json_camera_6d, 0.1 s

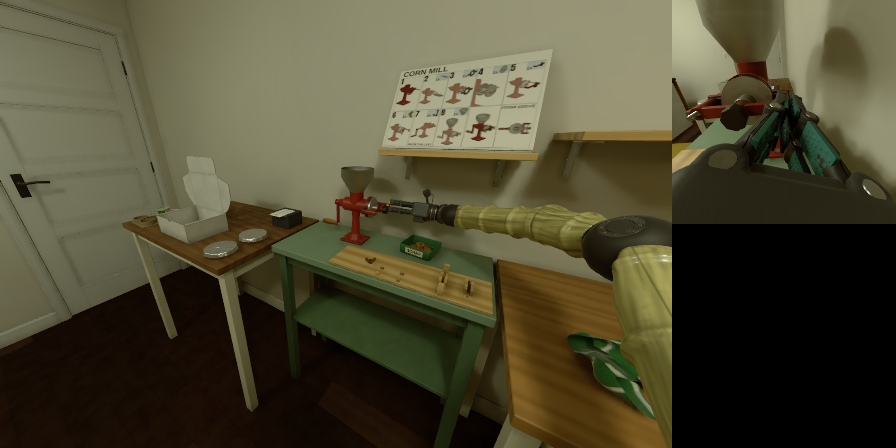R 246 -76 954, -84 -19 50, 50 5 86, 3. Camera 1285, 0 -93 -36
{"arm": {"position": [0.246, -0.076, 0.954], "rotation": [0.193, -0.980, -0.057, 0.503, 0.049, 0.863], "gripper": 0.003}}

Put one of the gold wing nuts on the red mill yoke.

{"arm": {"position": [0.242, -0.076, 0.956], "rotation": [0.241, -0.970, 0.018, 0.481, 0.135, 0.866], "gripper": 0.000}}
